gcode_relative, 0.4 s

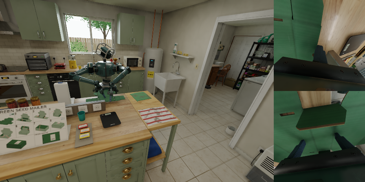R 365 -50 18, -5 41 -91, -99 -13 -1, 99. L 582 15 49, 46 -16 -88, 89 1 46, 0. Base. Camera 1848 -84 770, -86 30 -42, 30 95 6

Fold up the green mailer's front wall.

T1 G91 G1 X0.0 Y0.0 Z0.0 A0.0 B0.0 C0.0 S99.9
T2 G91 G1 X17.9 Y0.8 Z-16.4 A5.2 B12.4 C3.0 S0.0
